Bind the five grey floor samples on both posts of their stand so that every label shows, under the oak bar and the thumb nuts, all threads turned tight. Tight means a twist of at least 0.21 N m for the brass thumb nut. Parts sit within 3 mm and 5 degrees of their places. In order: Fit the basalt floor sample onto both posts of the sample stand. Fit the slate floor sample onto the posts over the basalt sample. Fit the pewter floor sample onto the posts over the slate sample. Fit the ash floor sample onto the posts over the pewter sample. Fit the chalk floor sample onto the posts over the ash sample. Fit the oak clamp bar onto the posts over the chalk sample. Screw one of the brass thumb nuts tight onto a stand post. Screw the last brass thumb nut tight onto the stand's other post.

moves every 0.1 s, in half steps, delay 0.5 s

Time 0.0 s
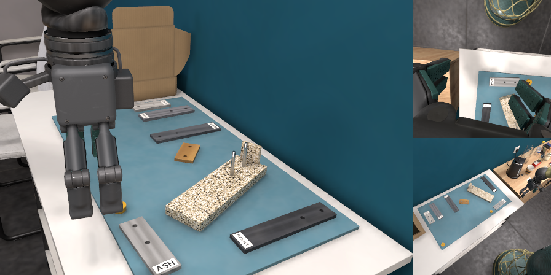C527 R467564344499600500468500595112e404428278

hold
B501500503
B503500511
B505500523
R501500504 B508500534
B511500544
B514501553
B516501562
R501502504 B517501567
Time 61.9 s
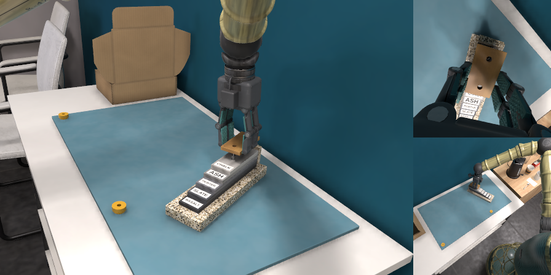C527 R519598444506600501582496442049e502480340

R498510499
R496510499
R498510499
R498510499
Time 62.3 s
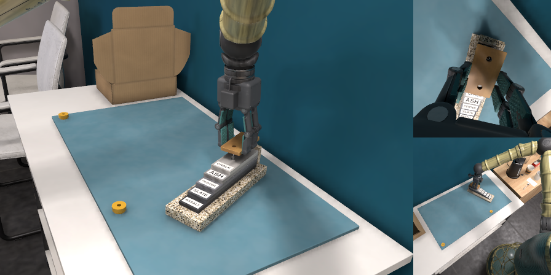C527 R519599444506600501582496442049e502480340

R498510499
R498510499
hold
hold
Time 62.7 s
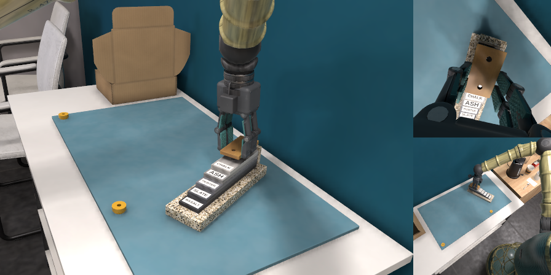C527 R519601444506600501582496442049e502481342

hold
R500502500498500506500
R502506501498500512517
R500506500499500510500
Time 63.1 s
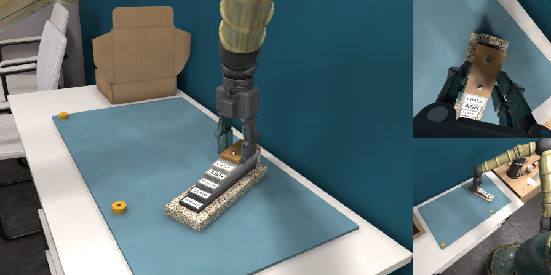C527 R519604444506600501582496442049e502482343

R500502500
hold
hold
hold
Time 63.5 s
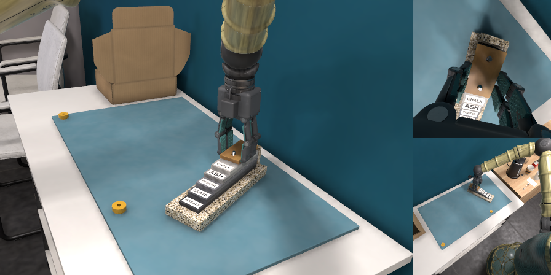C527 R519604444503600500582498442049e503482343

hold
hold
hold
R498484499
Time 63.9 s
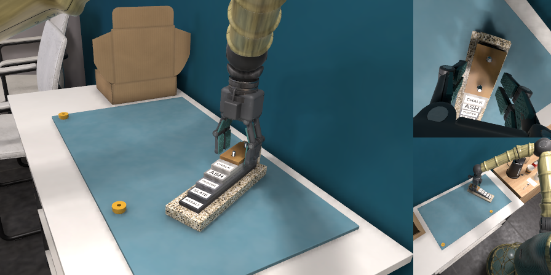C527 R519605444500600500582500442066e504485342

R492472498e497494484
R469466486e494486473
R442468471e489476463
R418480456e486474458
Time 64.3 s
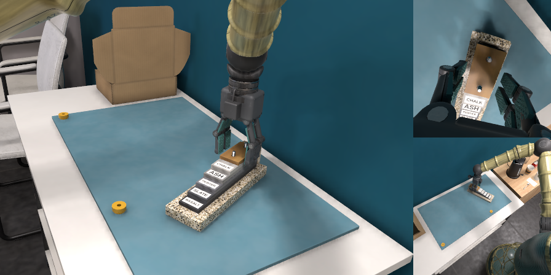C527 R519605444500600500582500442066e504485342

R398500446e486476460
R392516444e487480470
R392526444499500502480e488482479
R394530444e489482488
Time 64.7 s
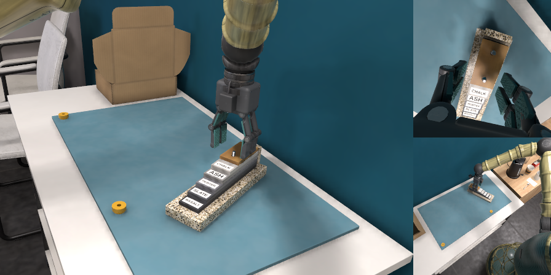C527 R515599442500600500582500442066e503483339

R394530444e490482497
R398532446e491484508
R405532450e491486516
R416532454e493490521
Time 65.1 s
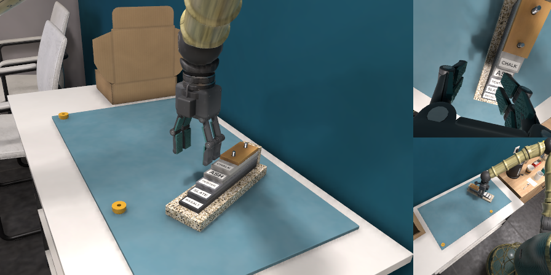C527 R493600431501600501582500442066e500477330

R430530462e496496524
R453524476e501500523
R473520487
R487512494
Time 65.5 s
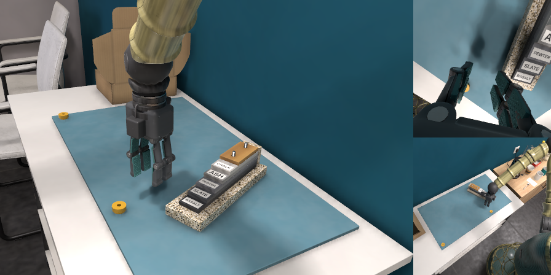C527 R471607419501600501582500442046e498473329

hold
hold
hold
R502514501
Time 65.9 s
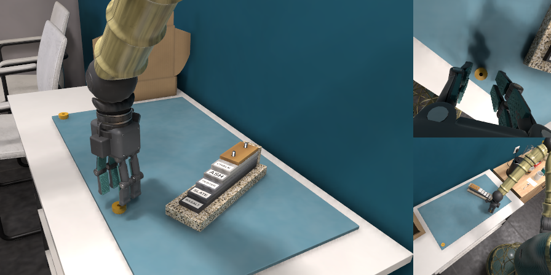C527 R458613412501600500582500442046e496471335

R504530501
R503534503
R501528503
R500516500
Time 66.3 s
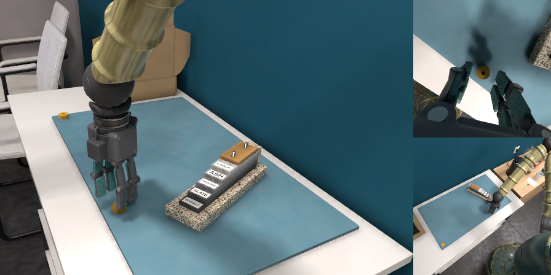C527 R457615412500600500582500442046e497472336

R498504499e504508499
hold
R498500499500500500468
hold
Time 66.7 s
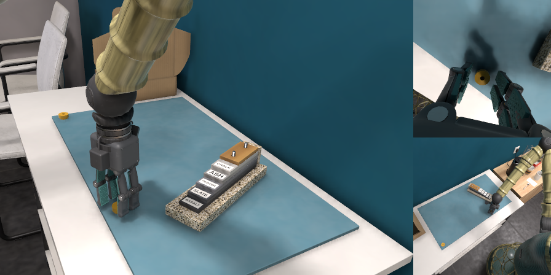C527 R458621412500600500582500442046e498474340

hold
hold
R500498500
hold
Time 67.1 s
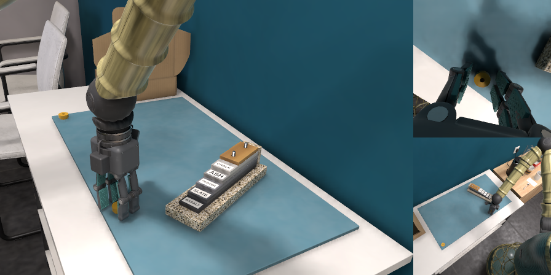C527 R458622412500600500582500442046e499476342

hold
R500486500
R499468502
R505444504e486476460
R517428512e485474444
R545428529e488484448
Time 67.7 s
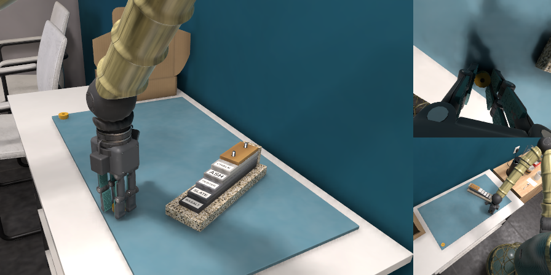C527 R458622412500600500582500442027e499476342

R573438547e495498463
R594458560e507512485
R601476565e515520507
R603484565e515522518
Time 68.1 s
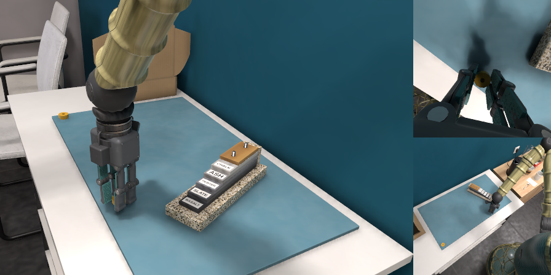C527 R458615412500600500582500442027e497472336

R605484564e513522525
R605482564e513520532
R605482566e513520538
R603482565501500496500e511520544
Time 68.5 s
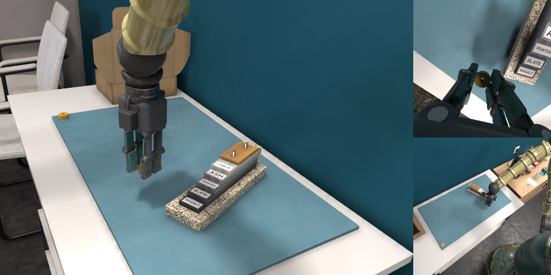C527 R473602421499600500582500442027e496472328

R600484562e510520547
R587490556e508520547
R572498545e507518542
R547508530e505514531
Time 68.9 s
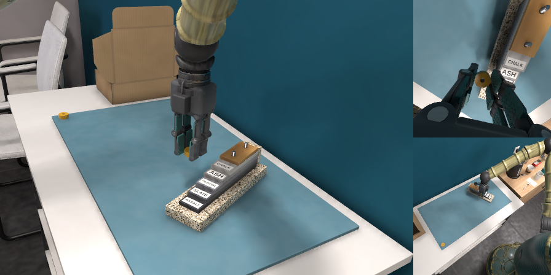C527 R496598435499600500582501442027e500477333

R526512517e503512522
R511510506e503508511
R501502503e501502504
Re499500502
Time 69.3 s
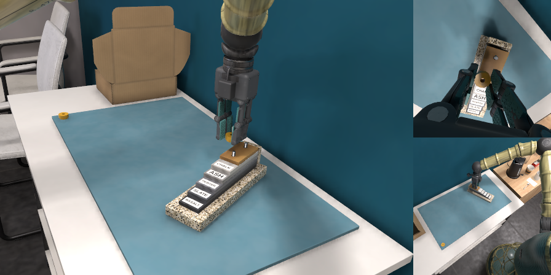C527 R518595448499600500582501442027e502481342

hold
R498500499
hold
hold
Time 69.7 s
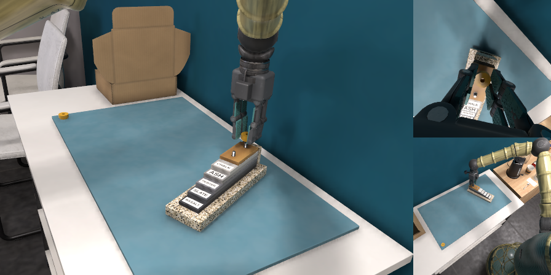C527 R525597452500600500582500442027e503484347

hold
R498500499
R498504499
R496508501
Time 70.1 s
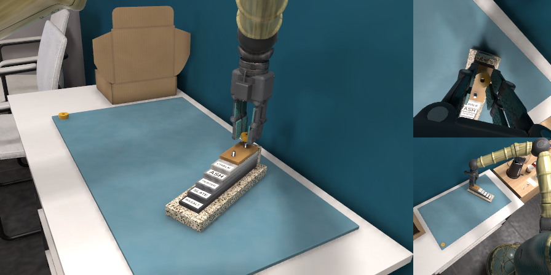C527 R525597452500600500582500442027e503484347

R497510501
R498510499
R498510499
R498508499
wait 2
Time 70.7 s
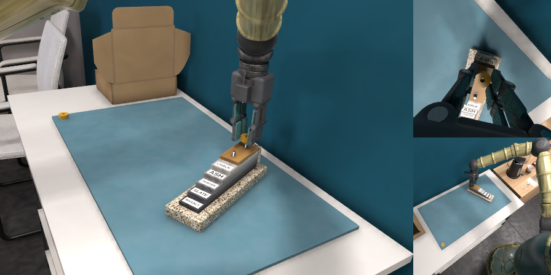C527 R525598452500600500582500442027e503484348

R498500499500522500500
R498500499500548500500
R498500499500572500500e485476520
R498500499500590500500
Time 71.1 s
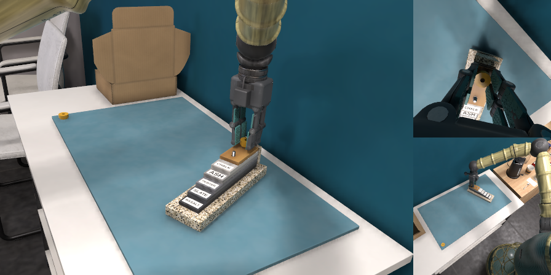C527 R525601452500600500582500442027e504485348

R498500499500598500500
R499500497500598500500
R499500497500598500500e472466535
R499500497500598500500
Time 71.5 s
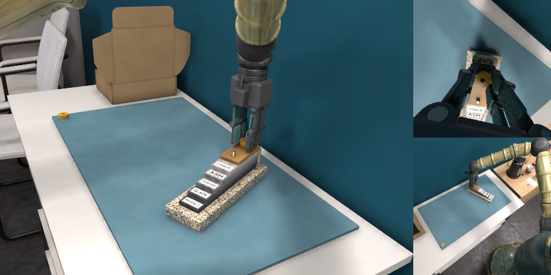C527 R525601453500600501571500429027e502483350

R499500497500598500500
R499500496500596500500
R499500496498580499500
R497500495498560499500
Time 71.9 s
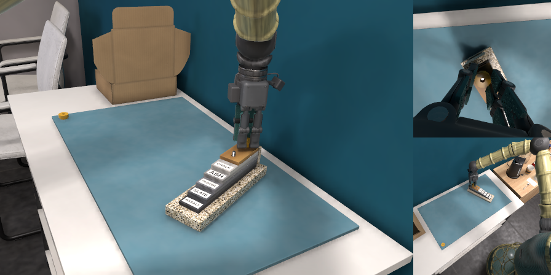C527 R525601453500600501508501400027e497475357

R497498495498534499500
hold
hold
R499500497498524499500
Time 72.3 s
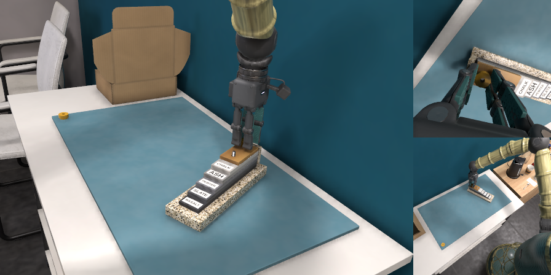C527 R525601453500600501439501421027e490468365

R498500499498554499500
R500500500500580500500
R500500500500598500500e458480551
R500500500500606500500
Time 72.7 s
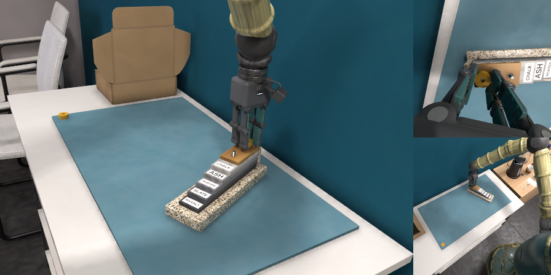C527 R525601453500600501419501442027e486464370

R498500499498608499500
R499500497498610499500
R499500497500608500500
R499500497500608500500
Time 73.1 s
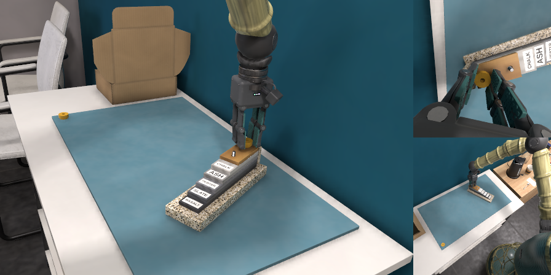C527 R525601453500600501403500475027e481462376

R499500497500608500500
R498500499498608499500
R496500499498608499500
R496500499500608500500
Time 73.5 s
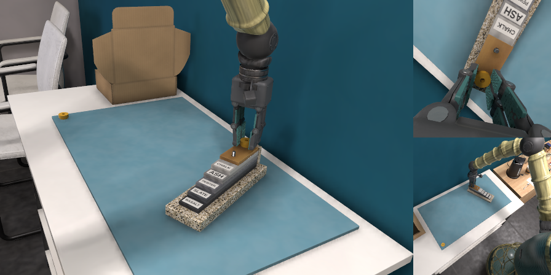C527 R525601454500600500415500553027e470457388

R496500499500608500500
R496500499499608497500
R496500499499608497500
R496500499501608498500
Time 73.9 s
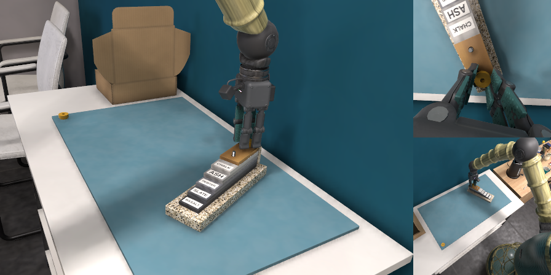C527 R525601453500600500481500598027e459457402

R496500499501604498500
R496500499500588500500
R496500499500566500500
R498500499499536497500
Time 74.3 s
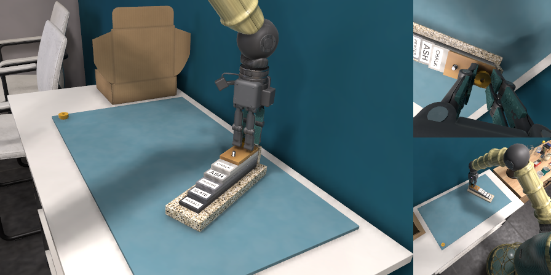C527 R525602453500600500559500580027e447460416

hold
hold
R498500499500472500510
R498500499500442500508
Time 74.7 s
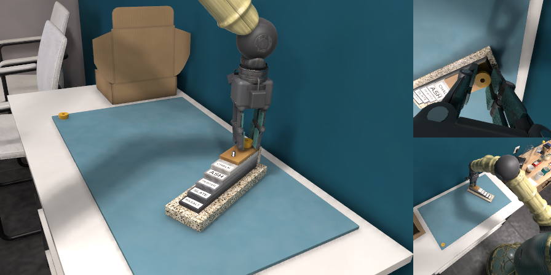C527 R524602453500600501598500517027e437465428

R498500499499416502500
R500498500497396501500
R502496501500388500500
R502498501500388500500
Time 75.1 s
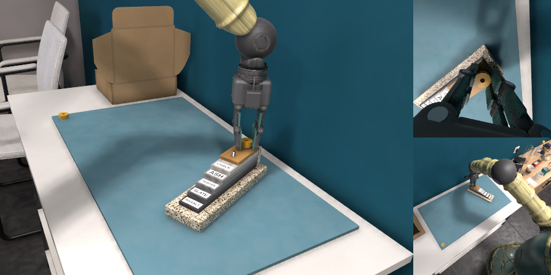C527 R524602453500600500600500501027e434467431

R500498500499388502500
R499498502499388502500
R501500503500386500500
R499498502500386500500
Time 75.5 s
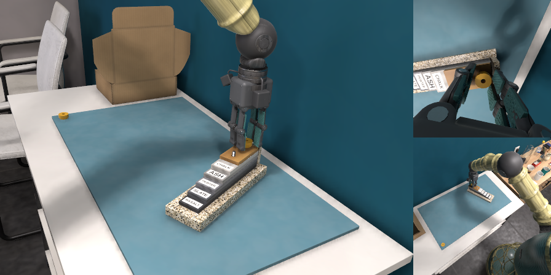C527 R524602453500600499582500557035e442462422

R498498499499388502500
R499498502500388500500
R499500502500388500500
R497500501500388500500
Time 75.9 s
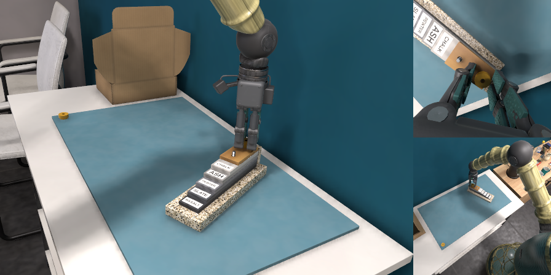C527 R525601453500600500510500599035e454457408

R497498501500388500500e560518431
R498500499498388499500
R498500499498388499500
R497500501499388502500
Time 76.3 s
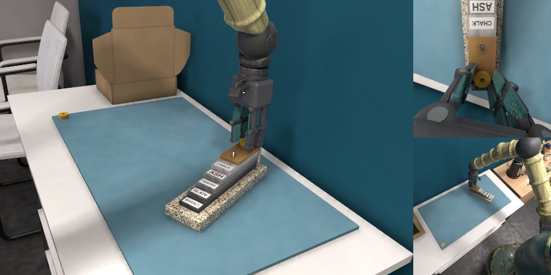C527 R525601454500600500430500572035e466457393

R498498499499386502500
R499498497500386500500
R496500499500388500500
R496500501500388500500
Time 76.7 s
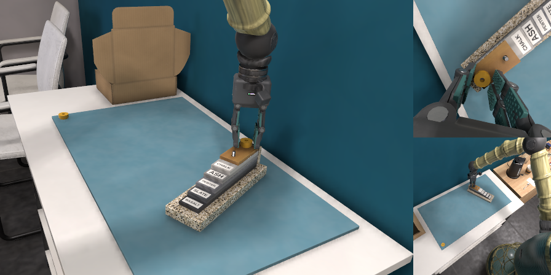C527 R525601453501600500400501494035e478460379

R498500499500388500500e544548449
R499500497500388500500
R499500497500388500500
R498498499498394499500
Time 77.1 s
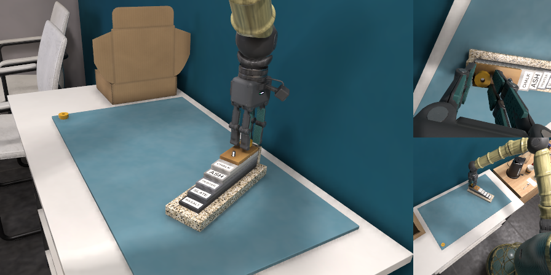C527 R525601453500600500440500420035e489468366

R498498499498410499500e525538475
R498500499500434500500
R498502499500484500500
R497500501500536500480
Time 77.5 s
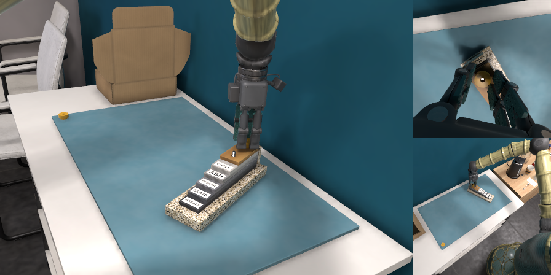C527 R525601453500600500521500402035e498477355

R497496503500576500500
R497496503502598501500
R496496501502608501500e472462533
R496496501500614500500
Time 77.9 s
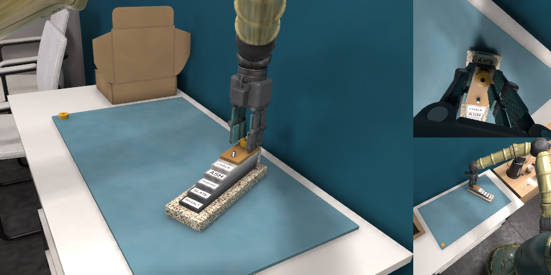C527 R525601452500600500577500437035e504485349

R496496501500616500500
R496496501500614500500
R497496503500614500500e456460551
R497496503500616500500
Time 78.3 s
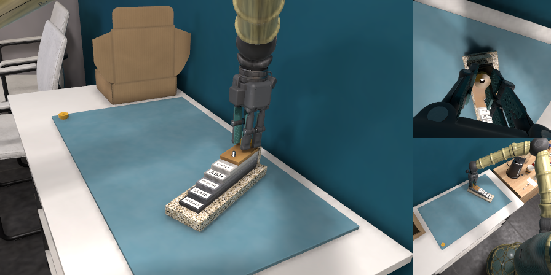C527 R525601453500600500540500408025e500480353

R497496501500614500500
R497496501500614500500
R499496502501614498500
R499496502501614498500
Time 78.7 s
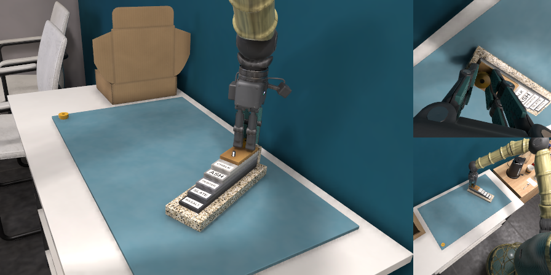C527 R525601453500600500457500410025e492470363

R499496502500614500500
R499496502500614500500e445482564
R499496502499614497500
R500496500499612497500
